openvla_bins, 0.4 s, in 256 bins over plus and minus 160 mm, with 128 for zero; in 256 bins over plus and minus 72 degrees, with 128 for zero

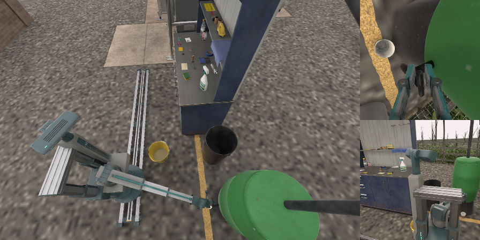R 338 857 1419, 60 40 69, 80 -32 -51, 18. Base. Camera 2069, -2 -51 -86

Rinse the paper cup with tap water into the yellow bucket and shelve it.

128 128 128 129 128 128 210 128 128 128
